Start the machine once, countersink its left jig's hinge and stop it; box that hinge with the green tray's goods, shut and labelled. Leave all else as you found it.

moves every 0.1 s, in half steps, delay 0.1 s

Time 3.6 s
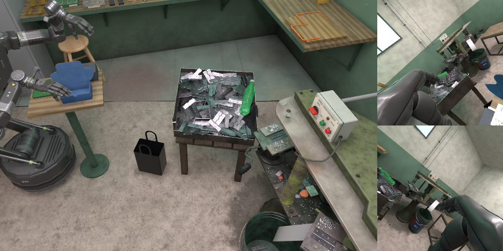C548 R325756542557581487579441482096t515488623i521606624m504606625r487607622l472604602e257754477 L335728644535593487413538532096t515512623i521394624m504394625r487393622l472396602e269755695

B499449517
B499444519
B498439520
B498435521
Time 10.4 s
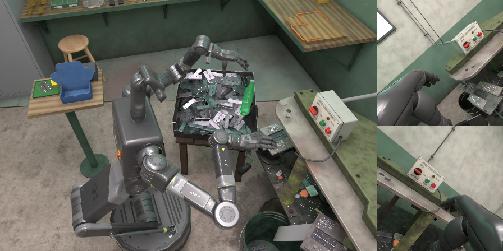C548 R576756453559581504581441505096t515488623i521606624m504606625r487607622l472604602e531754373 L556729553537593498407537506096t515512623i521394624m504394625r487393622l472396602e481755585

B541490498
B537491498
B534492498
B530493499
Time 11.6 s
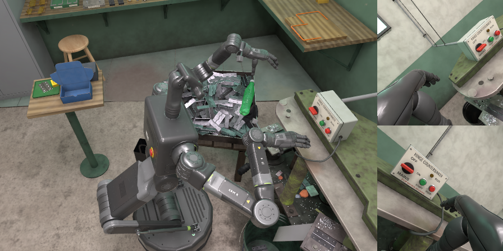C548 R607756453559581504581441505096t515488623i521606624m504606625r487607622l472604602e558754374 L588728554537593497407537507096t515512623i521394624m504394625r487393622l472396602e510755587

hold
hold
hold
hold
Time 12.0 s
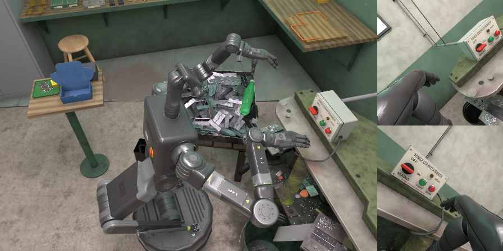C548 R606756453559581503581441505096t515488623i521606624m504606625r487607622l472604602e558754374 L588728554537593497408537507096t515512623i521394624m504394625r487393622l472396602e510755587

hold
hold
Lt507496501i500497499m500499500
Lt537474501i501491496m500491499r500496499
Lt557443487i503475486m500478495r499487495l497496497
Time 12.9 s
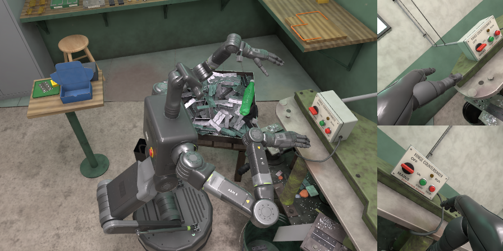C548 R606756453559581503581441505096t515488623i521606624m504606625r487607622l472604602e558754374 L588728554537593497408537507043t574415586i526363604m504352607r484361604l464385594e510755587

Lt491491495i501497497m500499499l498498497
Lt495503506i502506505m500524517r500511509
Lt491511513i502517513m500582518r503561522l502525514
Lt483517516i502523516m501606477r507599493l512568508
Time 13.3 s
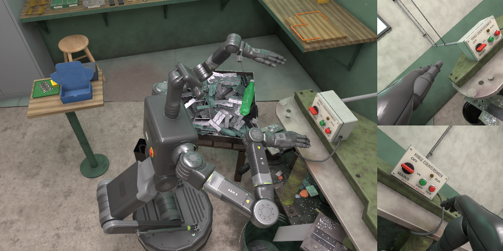C548 R606756453559581503581441505096t515488623i521606624m504606625r487607622l472604602e558754374 L588728554537593497408538507022t559402580i527365606m504366617r483366608l461381590e510755587

Lt475517511i502517510m501575440r507584449l516578473
Lt478507505i501508504r505539440l511550454
Lt488505501i500504502l507513464
Lt494507497i499506503
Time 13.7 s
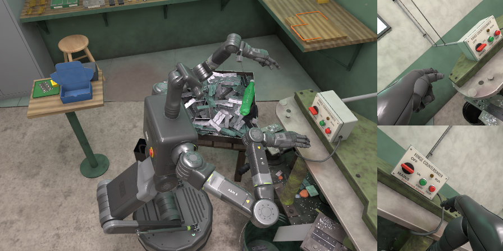C548 R606756453559581503581441505096t515488623i521606624m504606625r487607622l472604602e558754374 L588728554537593497408537507000t532411598i529385619m505460566r490463564l477464564e510755587

Lt501508499r500499497l501499495
Rt507504501i500503499m500501500 Lt499506501i500503501l501500498
Rt537527501i501509496m500509499r500504499 Lt500503500l500500498
Rt557557487i503525486m500522495r499513495l497504497 Ll500500498
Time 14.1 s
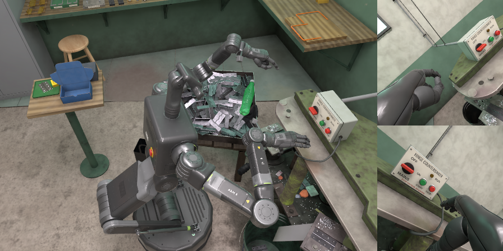C548 R606756453559581503581441505096t521491624i521608624m504607625r487607622l472604602e558754374 L588728554537593497408537507000t533421595i529390621m505460564r490462558l479463556e510755587

Rt548580466i505530479m500538483r497528485l494509493
Rt508585454i504526478m500534480r496530480l490516486 Ll500499499
Rt485558465m501520484l491516485
Rt479528484m501508492r498509491l494510489
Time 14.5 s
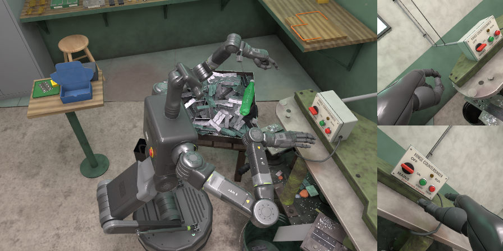C548 R606756453559581503581441505042t575586583i526637604m504648607r484638604l464615594e558754374 L588728554537593497408537507000t533422595i529390621m505460564r490462558l478463554e510755587

Rr499504495
Rt493504499l499502497
R499500503500498500500 L499520514500492504500
R498502508499494503500 L500556537499480510500
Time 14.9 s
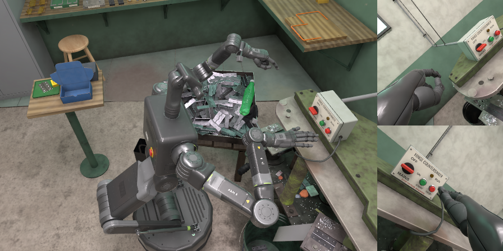C548 R606756453559581504581441505029t558602575i526640602m505653602r483644597l461620589e558754374 L588729554537593497408537506000t533422595i529390621m505460564r490462558l478463554e510755587

R497504511499490503500t499501499 L500586555499468514500
R496504514499490503500 L500596562498464517500
R498504513499490503500 L500598555498464517500
R499504514499490503500 L500602546498466517500
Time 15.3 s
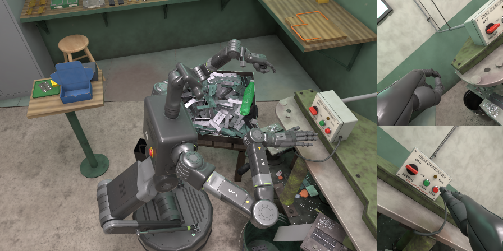C548 R606757456557582506581443510028t556604575i526640602m505653602r483644597l461620588e558754374 L588745564528596503405528487000t533422595i529390621m505460564r490462558l478462554e505762589

R498504513499490503500 L499606535498474513500
R498504513499490503500 L497610524499484507500
R498504513499490503500 L496616514
R496506514499490503500 L495620503
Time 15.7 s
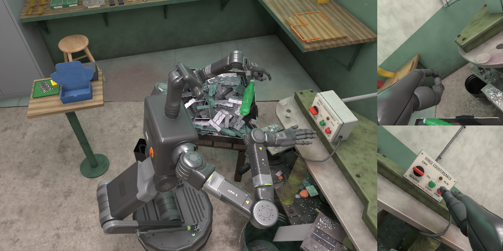C548 R606758458555583510582445516028t556604575i526640602m505653602r483644597l461620588e558754373 L588766571520598506406521472000t533422595i529390621m505460564r490462558l478462554e498773590

R496506514499490503500 L494624497
R498506513500490504500 L494624489
R498504513500488504500 L493620479e457550489
R498504513499490503500 L490612469
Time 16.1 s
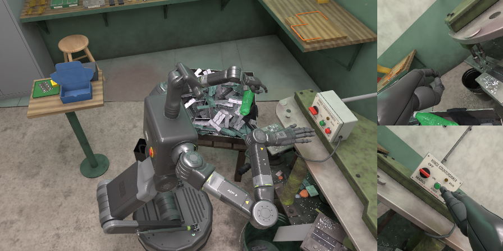C548 R606760461552585513582447521028t556604575i526640602m505653602r483644597l461620588e557755373 L587791570520598506406521472000t533422595i529390621m505460564r490462558l478462554e488784588

R498504513499490503500 L486598458
R498506513499490503500 L483588443
R498504513499490503500 L480572431
R497504511499490503500 L476566419
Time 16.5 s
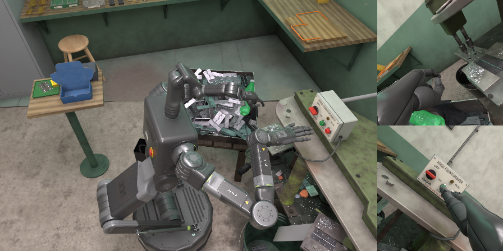C548 R606761464549586516581449528028t556604575i526640602m505653602r483644597l461620588e557755373 L585810561520598506406521472000t533422595i529390621m505460564r490462558l478462554e483793583

R498504513499490503500 L475562413
R498504513499490503500 L475562413
R498504513499490503500 L480556422
R499504514500488504500 L486548433
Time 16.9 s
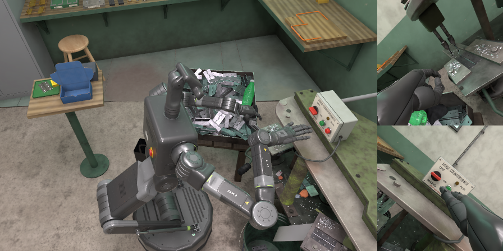C548 R606763466546587518580450533028t556604575i526640602m505653602r483644597l461620588e557755373 L580822545520598506406521472000t533422595i529390621m505460564r490462558l478462554e482802575

R499504514500488504500 L492540440e505522468
R498504513499490503500 L496536447
R497504511498492501500 L498526460
hold
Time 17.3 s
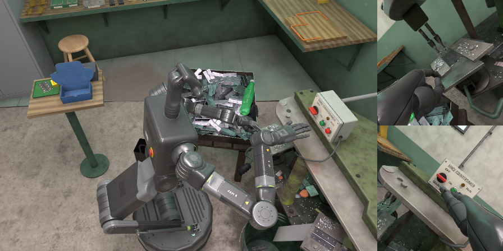C548 R605764469543588521579453539028t556604575i526640602m505653602r483644597l461620588e557755373 L579830534520598506406521472000t533422595i529390621m505460564r490462558l478462554e482806569

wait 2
L498498501
hold
L499500498
L503502496
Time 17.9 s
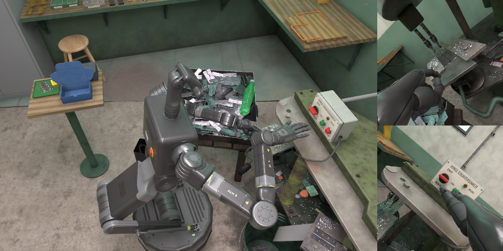C548 R605764470542588521578453541028t556604575i526640602m505653602r483644597l461620588e557755373 L579832532520598506406521472000t533422595i529390621m505460564r490462558l478462554e483806568

L504506495
L507506496
L507506496
L507506496
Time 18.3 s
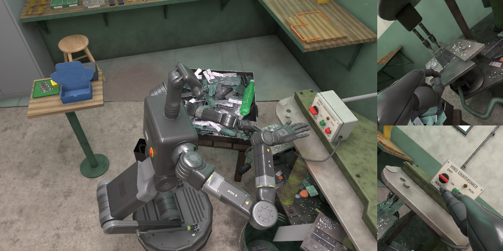C548 R605764470542588521578453541028t556604575i526640602m505653602r483644597l461620588e557755373 L580833531520598506406521472000t533422595i529390621m505460564r490462558l478462554e483806567

L506506494
L506506499
L508506502
L507504505
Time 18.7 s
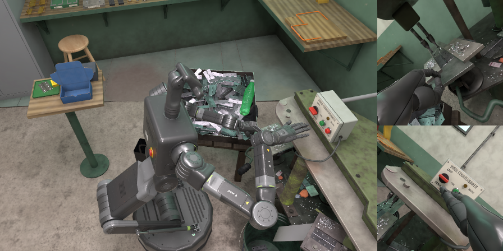C548 R605764470542588521578453541028t556604575i526640602m505653602r483644597l461620588e557755373 L581835531520598506406521472000t533422595i529390621m505460564r490462558l478462554e484807566

L506500503
L505498504
L505498504
L505498504
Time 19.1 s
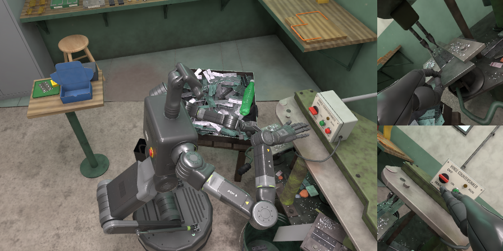C548 R605764470542588521578453541028t556604575i526640602m505653602r483644597l461620588e557755373 L583835531520598506406521472000t533422595i529390621m505460564r490462558l478462554e485807566

L506498503
L506496503
L506498503
L505498504
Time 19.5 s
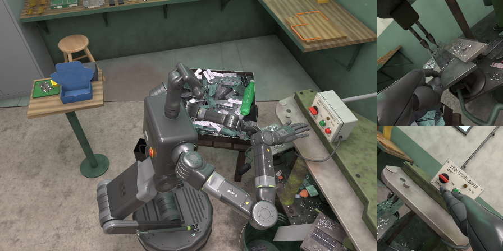C548 R605764470542588521578453541028t556604575i526640602m505653602r483644597l461620588e557755373 L584835532520598506406521472000t533422595i529391621m505460564r490462558l478462554e486806566

L506498506i500499500
L496498500
hold
Li499495499
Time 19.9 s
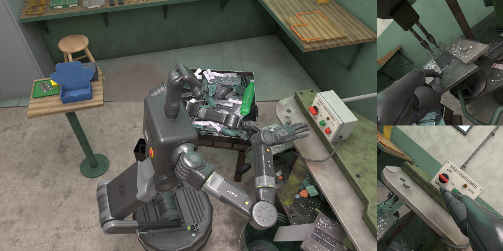C548 R605764470542588521578453540028t556604575i526640602m505653602r483644597l461620588e557755373 L584835532520598506406521472000t533422595i529393622m505460564r490462558l478462554e486806566

Li500497499
Li500496499
Li500496498
R517496502 L494498494
R550494507 L487496480500498500500i500496498
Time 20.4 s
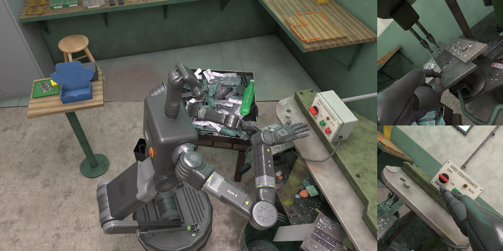C548 R606764470542588521578453541028t556604575i526640602m505653602r483644597l461620588e557755373 L584835532520598506406521472000t533422595i529390621m505460564r490462558l478462554e486806566

R567494509 L490496462
R561494507 L504496450i500501501
R544494505 L519498455i500502501
R533496507 L527498467i500503501
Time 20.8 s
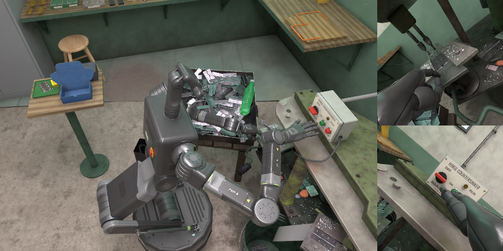C548 R618764471542588521579453541028t556604575i526640602m505653602r483644597l461620588e560756377 L584835523520598506407521471000t533422595i529389621m505460564r490462558l478462554e488808560

R522496506 L524500485502500499500
hold
hold
Rm499502497
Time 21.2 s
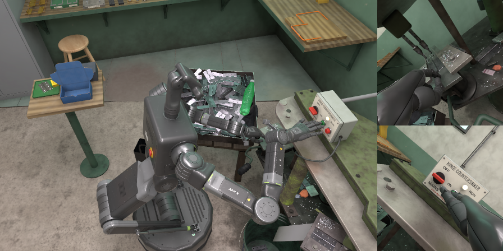C548 R621763471543588521578452540027t556604575i526640602m505651604r483644597l461620588e560756378 L587835521520598507407521471000t533422595i529391621m505460564r490462558l478462554e491808557

Rm498503497
hold
Rm499503496
Rm499503496
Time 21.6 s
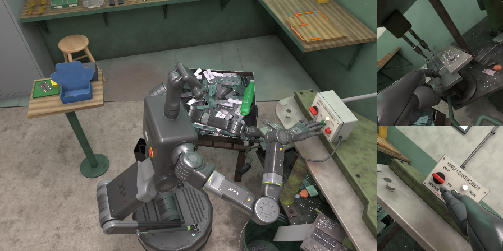C548 R621763471543587522578452540027t556604575i526640602m505651604r483644597l461620588e560756378 L587835521520598507407521471000t533422595i529391621m505460564r490462558l478462554e491808557

Rm499504495 L499498503
hold
hold
Rm498504495
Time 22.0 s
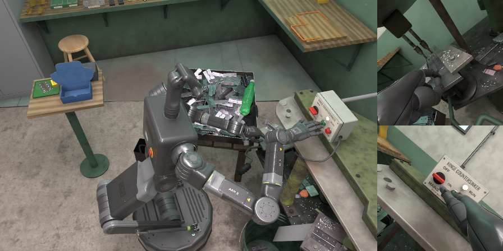C548 R621763471543588522578452540027t556604575i526640602m505652604r483644597l461620588e560756378 L587835522520598507407521471000t533422595i529391621m505460564r490462558l478462554e491808557

Rm498505495
hold
Rm498505494
R493500499 L501500502
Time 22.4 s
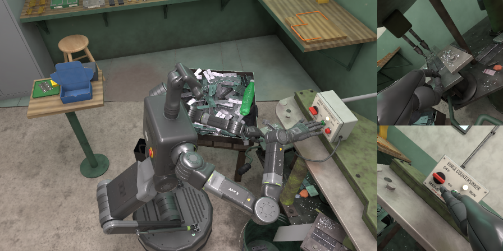C548 R621763471543588522578452540027t556604575i526640602m504652604r483644597l461621588e560756378 L587835522520598507407521471000t533422595i529391621m505460564r490462558l478462554e491808557

R454510491 L504500503
R411518480m499504494e476500461 L506498503
R385524474m500501498e468502451 L506496503
R381530474498498501500m501498503e469504456 L507496505
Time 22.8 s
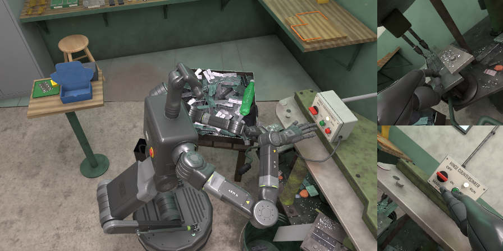C548 R608767469543588522578452540029t556604575i526640602m503656598r483644597l461621588e556756372 L589835522520598507407521471000t533422595i529390621m505460564r490462558l478462554e492808557

R394540481498494501500m501497504 L507498505
R406548488499488503500 L508498507
R425550493499478503500 L507498505
R437554498498468501500 L507498505
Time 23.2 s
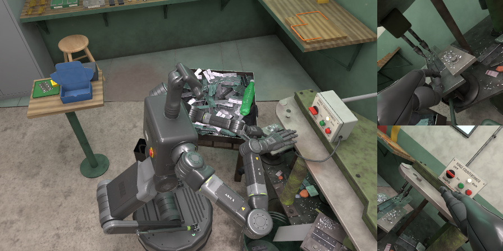C548 R590775466541588524575453546028t556604575i526640602m504653602r483644597l461621588e549759365 L591835523520598507407521471000t533422595i529390621m505460564r490462558l478462554e493807557

R448556501500464500500 L507498505
R449562503501462502500 L508498507500500500500
R455564505501462502500 L508498507
R455564506500462500500 L507498505
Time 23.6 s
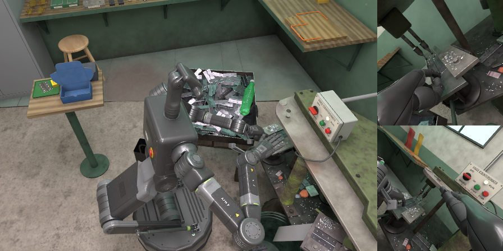C548 R580787467533588534561453563028t556604575i526640602m504653602r483644597l461621588e540759356 L593835524520598507407521471000t533422595i529390621m505460564r490462558l478462554e494807557

R455564506500464500500 L507498505
R455564506500464500500 L507498505
R461566508500464500500 L507498505
R465566510500462500500 L507498505i500499500
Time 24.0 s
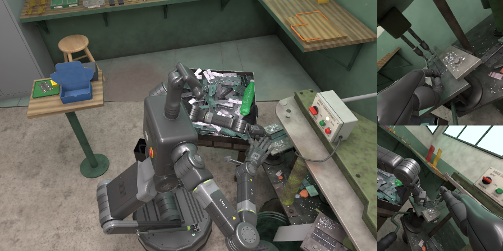C548 R572800468525588540544453577028t556604575i526640602m504653602r483644597l461621588e536760353 L594835525520598507407521471000t533422595i529391621m505460564r490462558l478462554e495806557

R468566513501462502500 L507498505
R471568518501464502500 L508498507
R476576522500464500500 L508498507
R479582528500466500500 L508498507e509490504
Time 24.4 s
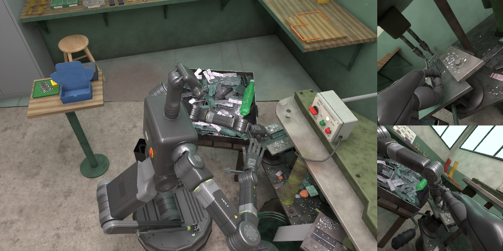C548 R566814472513588546524453585028t556604575i526640602m504653602r483644597l461621588e540761356 L596835526520598507406521471000t533422595i529390622m505460564r490462558l478462554e496806557

R487590535500466500500 L508496507
R493596541500468500500 L508496507i500499499
R500600546498468501500e577510594 L507500505i500500499
R503602546498468501500 L507498505
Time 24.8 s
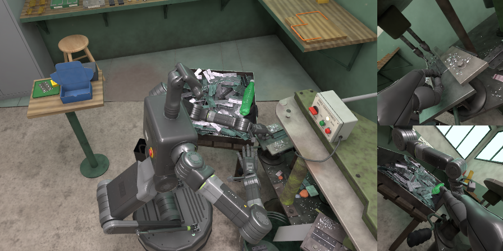C548 R564833479503588548504452588028t556604575i526640602m504653602r483644597l461621588e553762370 L598835527520598507407521471000t533422595i529390621m505460564r490462558l478462554e498804557

R506602549498466501500 L507498505
R506600549500468500500 L507496505i500501501
R506598549500468500500 L507498505
R504594541499470498500 L507496505
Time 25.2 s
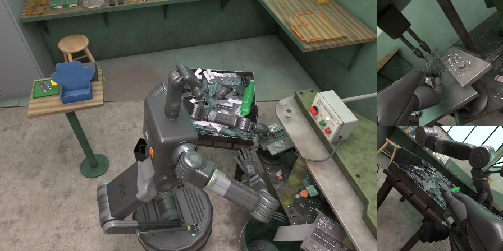C548 R566855490491588547483452586028t556604575i526640602m504653602r483644597l461621588e564768393 L600835528520598507407521471000t533422595i529391622m505460564r490462558l478462554e499804557

R505582529499480498500 Li500499500
R502566515
R499538503 L497498499i500498499
hold
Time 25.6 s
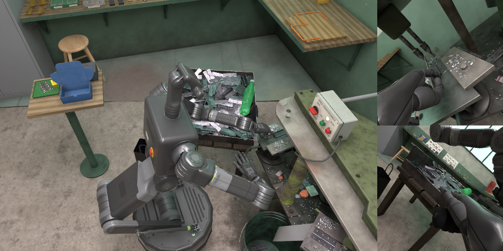C548 R566867492488588546477453585028t556604575i526640602m504653602r483644597l461621588e563777405 L601835528520598507407521471000t533422595i529391622m505460564r490462558l478462554e499804557

R500498500
hold
Li500501500
R498498501
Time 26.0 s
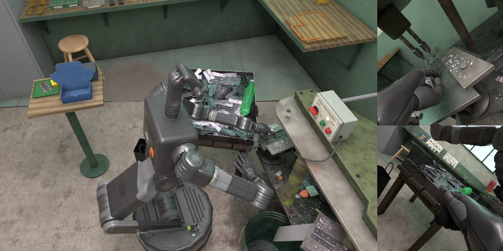C548 R566867492488588546477453585028t556604575i526640602m504653602r483644597l461621588e563777405 L601835528520598507407521471000t533422595i529390621m505460564r490462558l478462554e499804557

hold
Rt499500500 Li500499500
hold
hold
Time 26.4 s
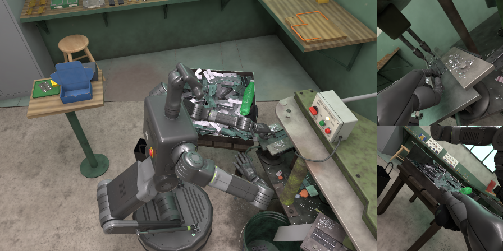C548 R566867492488588546477453585028t555604575i526640602m504653602r483644597l461621588e563777405 L601835528520598507407521471000t533422595i529390621m505460564r490462558l478462554e499804557

Rt500501500 L499498498
Rt499501500 L500498500
Rt500500499 L506498503
Rt501500500 L513496507
